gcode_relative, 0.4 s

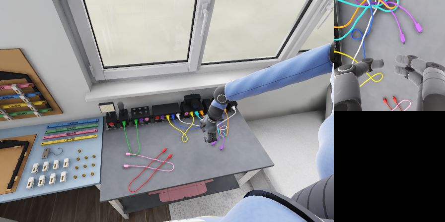R 611 -390 90, 9 -4 -100, -100 -4 -9, 25, tips 0 -24 158, 15 23 160, -15 23 160. Base. Head -16 49. Camera 133 39 961, 63 -21 -75, -28 -96 4

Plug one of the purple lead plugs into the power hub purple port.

G91 G1 X-45.2 Y-61.8 Z-15.7 A0.9 B3.3 C27.1 S25.0
